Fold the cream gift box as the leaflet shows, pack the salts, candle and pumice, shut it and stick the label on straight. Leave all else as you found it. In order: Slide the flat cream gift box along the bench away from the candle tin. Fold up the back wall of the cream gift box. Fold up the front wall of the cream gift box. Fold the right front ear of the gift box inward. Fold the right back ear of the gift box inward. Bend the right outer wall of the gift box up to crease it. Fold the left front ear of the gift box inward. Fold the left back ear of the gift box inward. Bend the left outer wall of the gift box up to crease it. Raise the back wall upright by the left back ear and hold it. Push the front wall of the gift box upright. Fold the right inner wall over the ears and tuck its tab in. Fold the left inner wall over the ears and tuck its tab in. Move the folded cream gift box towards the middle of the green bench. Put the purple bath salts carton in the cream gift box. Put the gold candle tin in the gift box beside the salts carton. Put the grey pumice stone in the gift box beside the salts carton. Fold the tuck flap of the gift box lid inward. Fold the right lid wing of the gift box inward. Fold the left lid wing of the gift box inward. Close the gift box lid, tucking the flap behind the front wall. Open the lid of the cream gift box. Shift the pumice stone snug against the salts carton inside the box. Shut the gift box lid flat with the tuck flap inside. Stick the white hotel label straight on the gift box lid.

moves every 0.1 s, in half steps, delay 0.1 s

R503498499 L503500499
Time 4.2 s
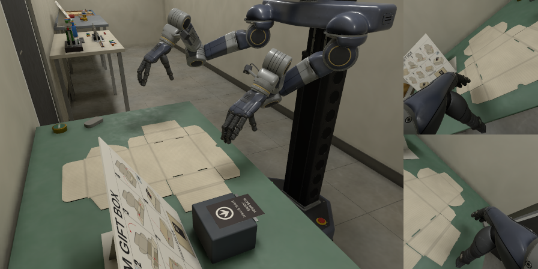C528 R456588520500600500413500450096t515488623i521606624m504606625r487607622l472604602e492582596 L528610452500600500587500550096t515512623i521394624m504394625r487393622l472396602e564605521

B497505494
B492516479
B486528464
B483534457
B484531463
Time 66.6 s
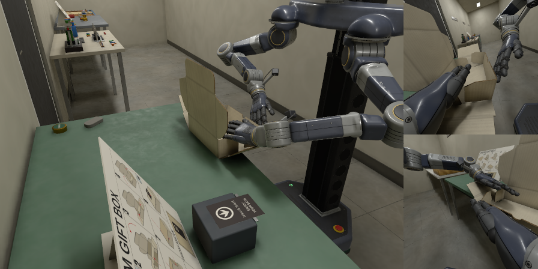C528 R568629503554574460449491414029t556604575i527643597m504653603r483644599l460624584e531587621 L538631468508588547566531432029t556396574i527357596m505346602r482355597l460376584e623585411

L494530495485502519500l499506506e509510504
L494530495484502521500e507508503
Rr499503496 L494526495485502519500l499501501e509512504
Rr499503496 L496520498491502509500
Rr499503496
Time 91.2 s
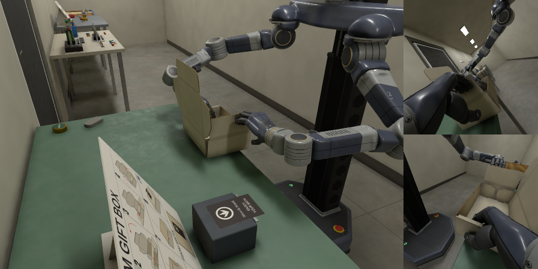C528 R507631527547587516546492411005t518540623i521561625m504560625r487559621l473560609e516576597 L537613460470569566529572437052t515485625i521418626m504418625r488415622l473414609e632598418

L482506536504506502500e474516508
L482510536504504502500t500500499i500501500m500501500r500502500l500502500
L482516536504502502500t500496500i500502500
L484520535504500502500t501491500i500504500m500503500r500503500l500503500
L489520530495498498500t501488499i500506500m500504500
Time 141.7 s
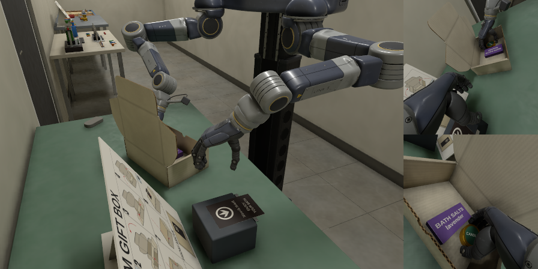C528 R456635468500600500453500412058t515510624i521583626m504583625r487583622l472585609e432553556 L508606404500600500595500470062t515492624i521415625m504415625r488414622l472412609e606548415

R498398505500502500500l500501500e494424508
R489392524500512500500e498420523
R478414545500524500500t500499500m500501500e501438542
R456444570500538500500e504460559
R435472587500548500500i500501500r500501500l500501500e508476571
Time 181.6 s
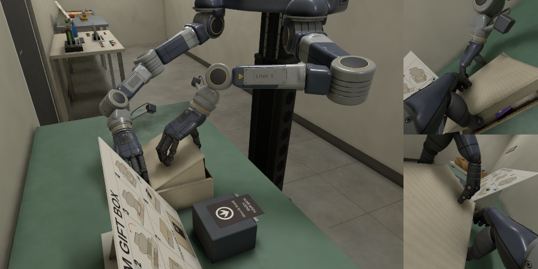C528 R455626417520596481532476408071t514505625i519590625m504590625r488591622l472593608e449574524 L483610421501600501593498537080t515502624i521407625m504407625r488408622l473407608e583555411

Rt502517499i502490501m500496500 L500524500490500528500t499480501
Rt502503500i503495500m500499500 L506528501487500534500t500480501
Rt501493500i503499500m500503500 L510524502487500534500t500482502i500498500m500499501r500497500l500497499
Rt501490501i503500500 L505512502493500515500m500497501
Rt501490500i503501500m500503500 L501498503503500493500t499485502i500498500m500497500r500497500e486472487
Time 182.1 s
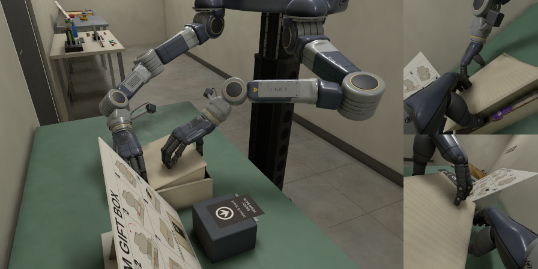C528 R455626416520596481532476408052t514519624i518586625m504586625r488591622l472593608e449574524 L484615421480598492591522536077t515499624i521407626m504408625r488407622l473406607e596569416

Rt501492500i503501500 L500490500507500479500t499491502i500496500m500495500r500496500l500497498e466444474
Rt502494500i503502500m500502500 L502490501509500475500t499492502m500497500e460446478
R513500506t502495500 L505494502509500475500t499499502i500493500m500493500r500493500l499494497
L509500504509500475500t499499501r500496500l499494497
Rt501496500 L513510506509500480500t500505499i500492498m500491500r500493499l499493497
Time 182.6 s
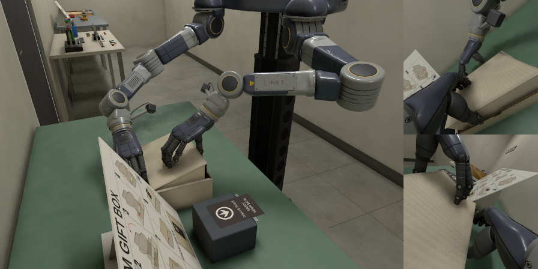C528 R455626417520596481532476408066t514508624i518589625m504590625r488591622l472593608e449574525 L486613422496600498593505536087t514500626i521398625m504398624r487399622l473402606e589557412

L515518507507500484500t500506499i500494498m500493501l499494497
Ri503501500 L511520505t501509498m501494501
Rt501498500 L507518503t501509498i500501500
L505520502i500502501m500499501
L504524502t500504499m500501501
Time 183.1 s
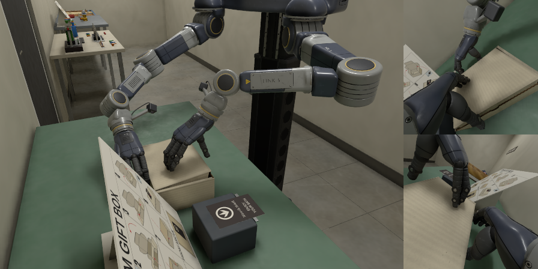C528 R456626417520596482533476409070t514505624i519589625m504590625r488591622l472593608e449574525 L489615423503600501593497536096t515508624i521393624m504390625r487394621l472395602e588556411

hold
L504522502m500502501
Lm500503502
hold
L504520502m501504503
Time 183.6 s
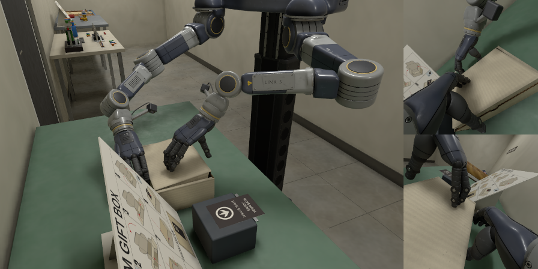C528 R456626417520596482533476409070t514505624i519590625m504590625r488591622l472593608e449574524 L489615423500600500593500536096t515512623i521394624m504390624r487394621l472395602e589558412

R502498501 Lm501505503
R500498500
R499498497 L504516502m500505503
R496498498 L504512502m500506503
Rt500499500i501501500m500501500 L504508502
Ri501502500 L505504502m500507502
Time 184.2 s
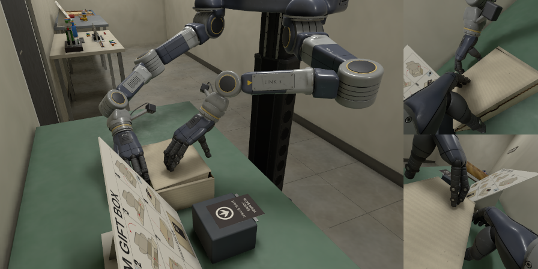C528 R455626417520596482533476409071t515504624i521589625m504590625r488591622l472593608e449574523 L489615423501600500593499536096t515512623i521394624m504391625r487394621l472395602e589557412

Rt500499500 L504504502
Ri500501500 L503504503m500508502
Lm500509502e488490497
hold
Lm501510502
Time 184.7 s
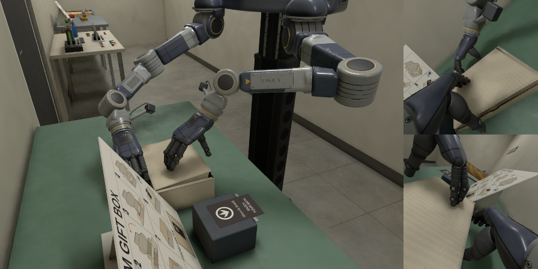C528 R455626417520596482534476409073t515503625i521591625m504591625r488591622l472593608e449574524 L489614423503600501593497536096t515512623i521394624m504391625r487394621l472395602e588556411

L501498503500500500500
Lm501511501
hold
L502502501m500504500
Lm499502500
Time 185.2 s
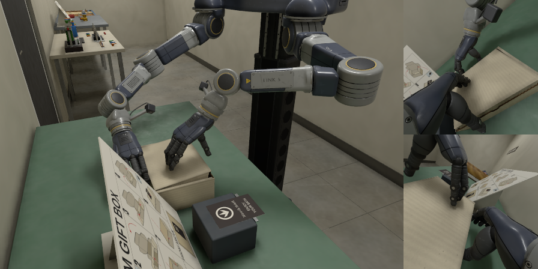C528 R455626417520596482534476409073t515503625i521591625m504591625r488591622l472593608e449574524 L488614423502600501593498536096t515512623i521394624m505399626r487394621l472395602e588556411

Lm499501500
R502500501 L504502500502498496500m499500500
L507500503m499499500
R502500501 L504492511495498506500m499499500
L501486518492498518500m499499500
R501498503 L499488528491500525500m500498500
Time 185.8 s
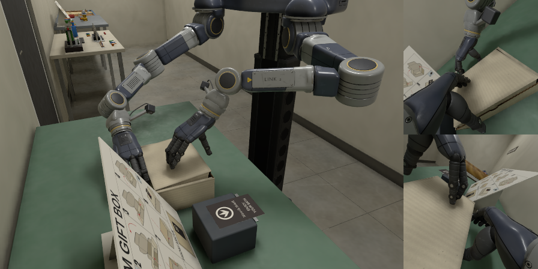C528 R455627416520596482534476409073t515503625i521591625m504591625r488591622l472593608e449574523 L489613424499600499593501537096t515512623i521394624m504397626r487394621l472395602e589556412

L499496532490500526500m500497500
L498500534488500527500
L498502530489500524500
L498502519495500515500
L499500506
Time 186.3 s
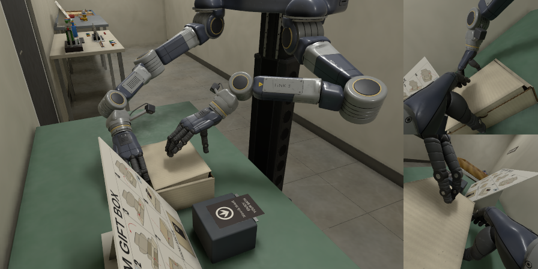C528 R455626416520596482534476409073t515503625i521591625m504591625r488591622l472593608e449574523 L487612431475596490589527536096t515512623i521394624m503394626r487394621l472395602e598572418

hold
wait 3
L501498503
R500498504
L500498504
hold
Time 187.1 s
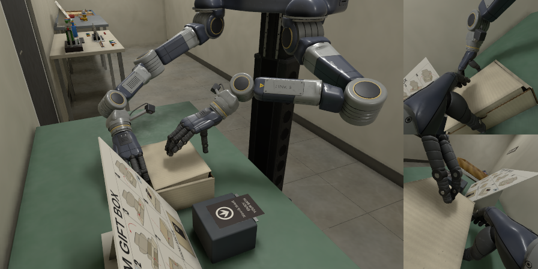C528 R455626416520596482534476409073t515503625i521591625m504591625r488591622l472593608e449574523 L487612431475596490589527536096t515512623i521394624m503394626r487394621l472395602e598572418

hold
R498494505499500502500t500499500r500501500
R485464515495502511500m500501500
R470434528493504521500t500496500i500504500m500504500r500504500l500503499
R471424550494502517500t500496500
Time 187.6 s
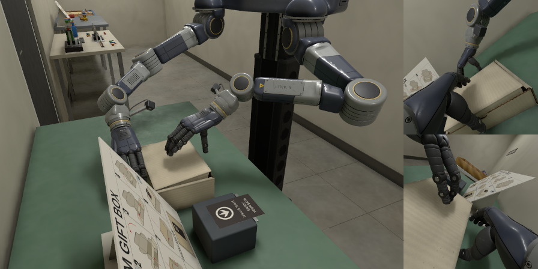C528 R451619419512597479534476409075t515502625i521592625m504592625r487593622l472594607e445571529 L487612431475596490589527536096t515512623i521394624m503394626r487394621l472395602e598572418

R481432568498504505500t500496500m500503500r500503500l500503499e458472573
R494452576499522493500t500496500i500503500m500503500r500503500l500502499e461476588
R507470578500540485500t500496500i500504500m500504500r500504500l500503499
R518488572501548478500
R523498565502552477500t500498500i500502500m500503500r500502500l500503499e492504576 L502498501
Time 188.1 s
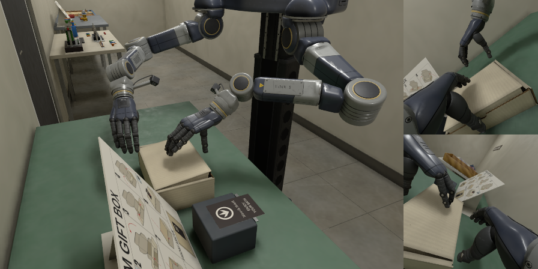C528 R449608436511596475513474404087t515496624i521598625m504597625r487598622l472598606e436565549 L487612432475596490589527536096t515512623i521394624m503394626r487394621l472395602e598572418

R527502562503556475500i500501500e514552567 Le497492497
R527502562501560474500t500498500i500502500m500502500r500502500l500502499e529578561
R523500561500562476500l500502499e537578549
R522502558502560477500m500502500r500502500
R522504545503560475500
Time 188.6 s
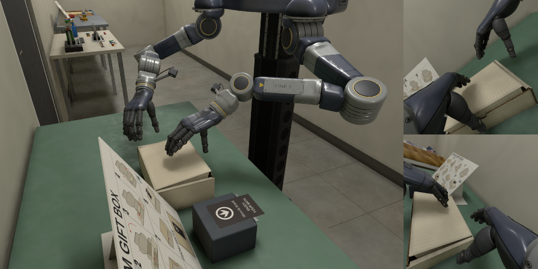C528 R456609455518593467451479415093t515493624i521601625m504600625r487601622l472601604e442582570 L487612432475596490589527536096t515512623i521394624m503394626r487394621l472395602e598571418

R524508528503562475500
R528512517503562475500
R529516509502560477500e536546453
R528526501504556477500e533536447
R527536494503550479500e534532447
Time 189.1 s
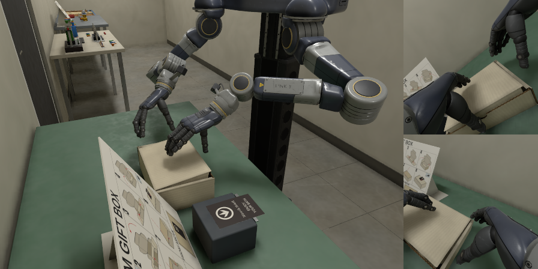C528 R463612459517589458410496456094t515493624i521601625m504601625r487602622l472601604e454597561 L487612432475596490589527536096t515512623i521394624m503394626r487394621l472395602e598571418

R520534494501532487500e526522466 L497502501
R511524496 L490506498498502499500
R503518499 L486506496
R500516500 L486506496500502500500
R502516501 L492504499
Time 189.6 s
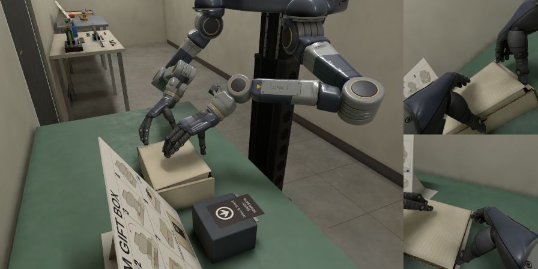C528 R465617457516588455405502469095t516491624i521601625m504601625r487602622l472601604e458601558 L485613431475596490590527535096t515512623i521394624m503394626r487394621l472395602e596571417

R504514500502500501500
hold
Rt497503500
Ri498500500
Rt496503500
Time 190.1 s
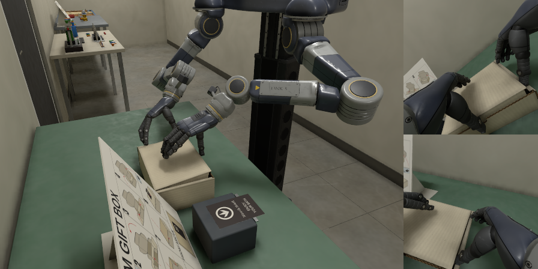C528 R465617457517588455405502469096t517491624i522601625m504601625r487602622l472601604e458601558 L484614431475596490590527535096t515512623i521394624m503394626r487394621l472395602e595571417

Ri498500500 L500500500
Rt496504501 L495500498
Rt496505501 L490502498
L489502495
Rt495505501 L491496496501498503500
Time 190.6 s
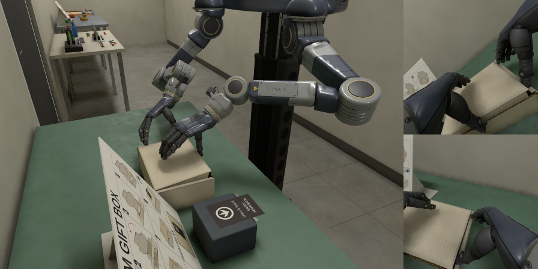C528 R465617457517588455405502469096t516491624i521601625m504601625r487602622l472601604e458601558 L483614430475596490590526535096t515513623i521394624m503394626r487394621l472395602e593571417

L495484496503498503500
Rt495505501 L498474495504500506500
Rt495506501 L500470496506500507500t500497501
L500472496506500507500t500496501
L498472495505500509500e511484496
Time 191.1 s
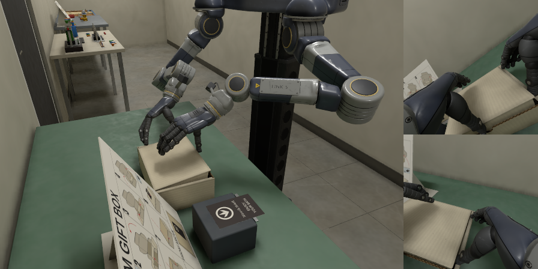C528 R465617457517588455405503469095t516491624i521602625m504601625r487602622l472601604e458601558 L482609429471595494588529536096t515514622i521394624m503394626r487394621l472395602e595570417

Rt495506501i499499501 L498476495504500506500t500497501e508488497
Rt494506501 Lt499500500e505494498
Lt500501500
L502500501
Rt494507501
Ri499499500 L505500504497500503500
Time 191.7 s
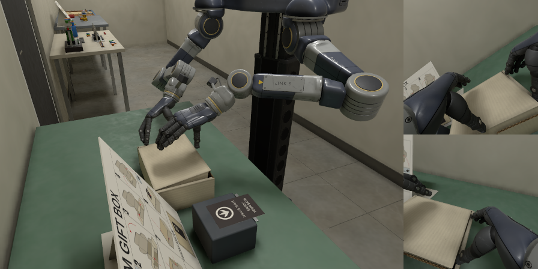C528 R465617457517588455405503469095t516492624i521601626m504601625r487602622l472601604e458601558 L482605428468595496587531537096t515512623i521394624m503394626r487394621l472395602e597568416

R502516501 L518504513487500510500
L529508519479500517500
R502518501 L528512517481498522500
L518518513485498524500
L506522507487500525500
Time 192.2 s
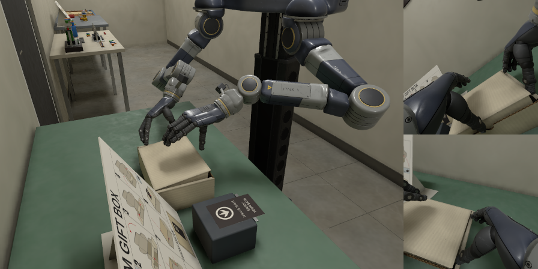C528 R465617457517588455405503469095t516492624i521601625m504601625r487602622l472601604e458601558 L486607430457589484583545533096t515512623i521394624m503394626r487394621l472395602e605580425

R503518499t493508501 L497518503490500522500
L492510499494500513500
L488504497
L486502496
Ri499498500 L489500495
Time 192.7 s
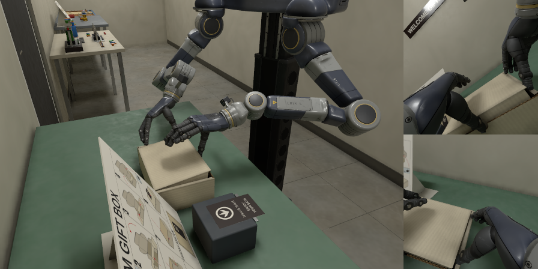C528 R465617457517588455405503469095t516492624i521602625m504601625r487602622l472601604e458601558 L485610431444580478575560529096t515512623i521394624m503394626r487394621l472395602e610594440

hold
Ri499497501 L496502498500500500500
Rt493509501 Lt500494502
hold
L497496497t501493502
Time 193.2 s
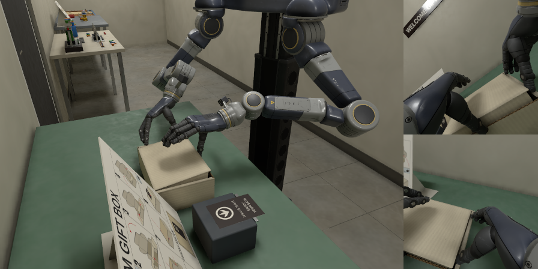C528 R465617457517588455405503469095t516492624i521602625m504601625r487602622l472601604e458601558 L484610430445580478575559529096t515516622i521394624m503394626r487394621l472395602e609594438

Rt492509502 L495486496500500500500t501492503
L493476497501500498500t501491503
L493472497502500496500t500491503e485472465
L491472496502500496500t500491503e483468464
L491474496502500496500t500491503e482470466
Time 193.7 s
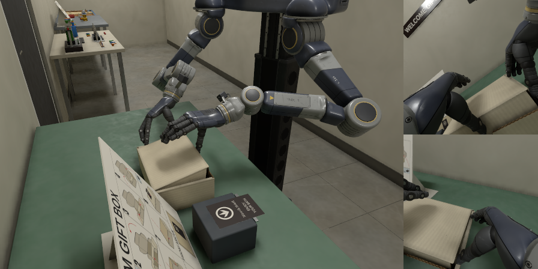C528 R465617457517588455405503469094t515492624i521601626m504601625r487602622l472601604e458601558 L483606430447582479576557530096t516514622i521394624m503394626r487394621l472395602e607590433

Ri499497500 L491478496502500496500e484476473
L495486498
Lt500492502
Ri499496501 Lt500492502
hold
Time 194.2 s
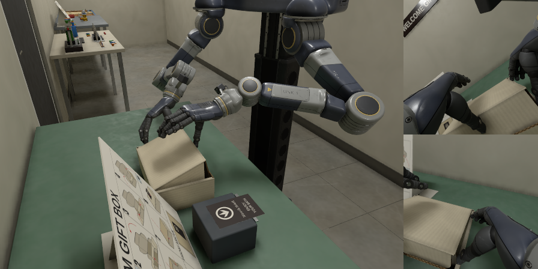C528 R465617457517588455405503469095t515492624i521602625m504601625r487602622l472601604e458601558 L482602430449584480578555531096t515512623i521394624m503394626r487394621l472395602e604584427

L495492498
L485470493501500498500
L479452488503500497500
Ri500495501 L473448486508500497500
Rt493508500 L471450482512500499500t499493502e469442462
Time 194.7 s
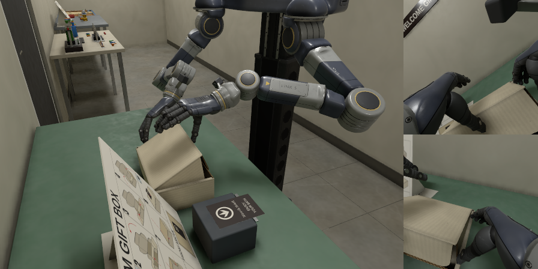C528 R465617457517588455405502469094t515493624i521602625m504601625r487602622l472601604e458601558 L480596428450585482579553531096t515512623i521394624m503394626r487394621l472395602e600579422

L468452479513500499500t499494502e472440465
L473456481511500500500
Rt493509501i499495502 L489464491505500502500
L503472497
L509474500t498496501
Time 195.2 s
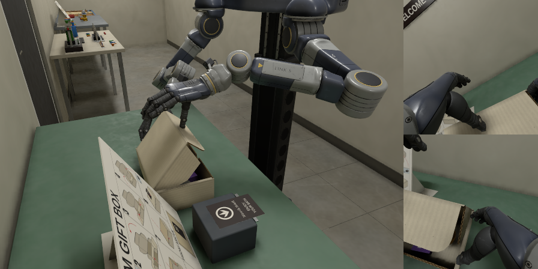C528 R465617457517588455405503469095t515492624i521601625m504601625r487602622l472601604e458601558 L474584425451587490579549536096t516510624i521394624m503394626r487394621l472395602e594565415

Rt493510501 L507472499t499499500
L507472499t500504499
Rt493510502 L508478501t501506498
L504488502
hold
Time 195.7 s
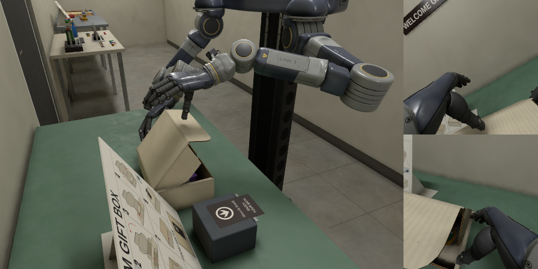C528 R465617457517588455405503469094t515492624i521601626m504601625r487602622l472601604e458601558 L476577425450586490579549536096t515510624i521394624m503394626r487394621l472395602e596561414

Ri499496500
Rt495507501i499499500
Rt499507501m500498500
Rt500510502i499497501m500497500
Rt500509502
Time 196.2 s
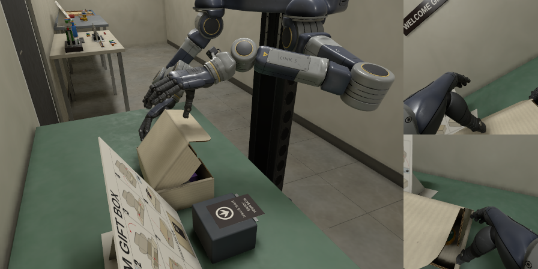C528 R465617457517588455405503469094t516492624i521601625m504600625r487602622l472601604e458601558 L476576425450586490579549536096t515512623i521394624m503394626r487394621l472395602e596560414

R503518499t499507502i499498501m500500501
Rt499505501
Rt499504501i499499500m500501500
Rt499506501i499498500
Rt499511502i499496501m500498500
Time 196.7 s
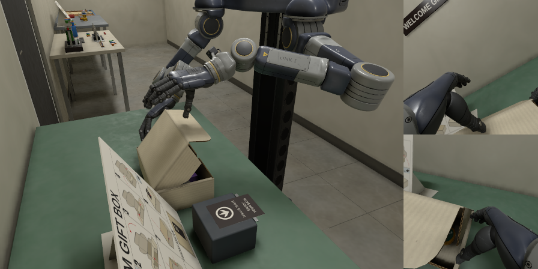C528 R465618457516588455405502469093t517492624i522601626m504600626r487602622l472601604e458601558 L476576425450586490579549536096t515512623i521394624m503394626r487394621l472395602e596560414

hold
Rt498509502i499497501m500499500
Rt498507502m500501500
Ri499498501
Rt498506501
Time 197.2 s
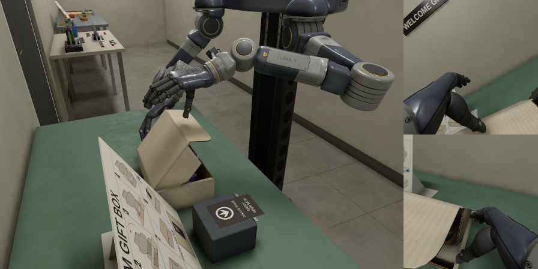C528 R465618457517588455405502469093t517492624i522601626m504598626r487602622l472601604e458601558 L476576425450586490579549536096t515512623i521394624m503394626r487394621l472395602e596560414

hold
Rt499511502i499496501m500499500
Rt499512502
Rt499511502i499497500
Rt499509502i499498500
Rt498507502i499499500m500501500
Rt498506502i499501500
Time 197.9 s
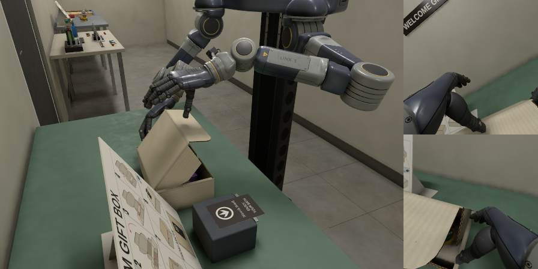C528 R465618457517588455405502469092t517491624i522599626m504598626r487602622l472601604e458601558 L476576425450586490579549536096t515512623i521394624m503394626r487394621l472395602e596560414

Ri499501500
Rt498510502i499499500
Rt498513502i499496501m500498500
Rt498514502
Rt498512502m500499500
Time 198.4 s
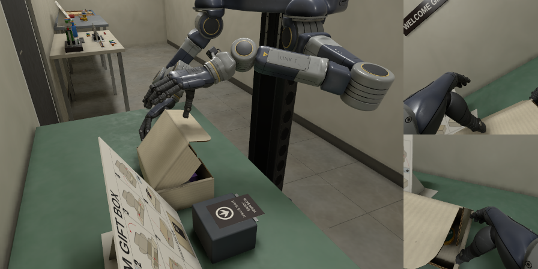C528 R465618458517588455405502469093t517492624i522601626m504599626r487602622l472601604e458601558 L476576425450586490579549536096t515512623i521394624m503394626r487394621l472395602e596560414

Rt498510502i498497501
Rt498507502i499498501m500501500
Rt498506501i499499500m500502500
Rt498505501
Rt498506501i499498500
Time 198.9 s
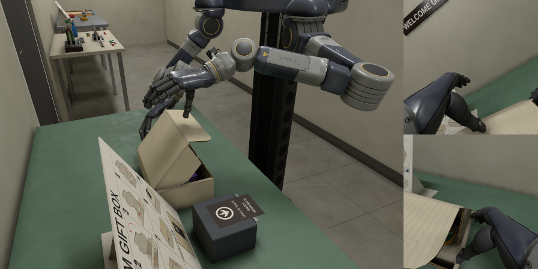C528 R465618457516588455405501469092t517493624i522601626m504599626r487602622l472601604e458601558 L476576425450586490579549536096t515512623i521394624m503394626r487394621l472395602e596560414

hold
hold
Rt498506502i499499501
Rt498505502
Rt498504501i499500500m500501500
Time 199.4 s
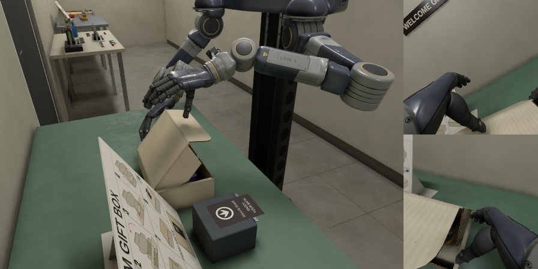C528 R465618457516588455405502469093t517492625i522601626m504599626r487602622l472601604e458601558 L476576425450586490579549536096t515512623i521394624m503394626r487394621l472395602e596560414

Rt498505501i499499500
Rt498507502i499498501m500499500
Rt498508502
hold
hold
hold
